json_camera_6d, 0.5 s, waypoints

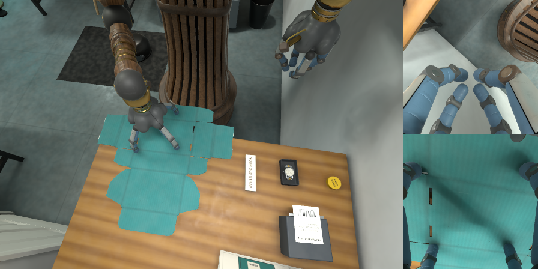R -178 -19 790, 4 40 92, 74 61 -29, 195, tips 0 -109 178, 108 0 178, 1 109 178, -109 0 178. L 291 -212 633, 4 38 92, -98 -14 10, 20, tips 0 20 179, 20 0 179, 0 -20 179, -20 0 179. Base. Camera 1531, -4 -39 -92
{"right": {"position": [-0.178, -0.019, 0.790], "rotation": [0.672, -0.689, 0.271, 0.740, 0.606, -0.291], "gripper": 0.195, "thumb": [0.000, -0.109, 0.178], "index": [0.108, 0.000, 0.178], "middle": [0.001, 0.109, 0.178], "ring": [-0.109, 0.000, 0.178]}, "left": {"position": [0.291, -0.212, 0.633], "rotation": [-0.171, 0.912, -0.374, -0.985, -0.144, 0.098], "gripper": 0.020, "thumb": [0.000, 0.020, 0.179], "index": [0.020, 0.000, 0.179], "middle": [0.000, -0.020, 0.179], "ring": [-0.020, 0.000, 0.179]}, "base": [0.000, 0.000, 0.000]}

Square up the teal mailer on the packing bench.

{"right": {"position": [-0.184, -0.038, 0.772], "rotation": [0.678, -0.674, 0.294, 0.733, 0.598, -0.323], "gripper": 0.171, "thumb": [0.000, -0.106, 0.179], "index": [0.084, 0.000, 0.179], "middle": [0.000, 0.083, 0.179], "ring": [-0.084, 0.000, 0.179]}, "left": {"position": [0.291, -0.211, 0.633], "rotation": [-0.171, 0.912, -0.374, -0.985, -0.144, 0.098], "gripper": 0.020, "thumb": [0.000, 0.020, 0.180], "index": [0.020, 0.000, 0.179], "middle": [0.000, -0.020, 0.179], "ring": [-0.020, 0.000, 0.179]}, "base": [0.000, 0.000, 0.000]}
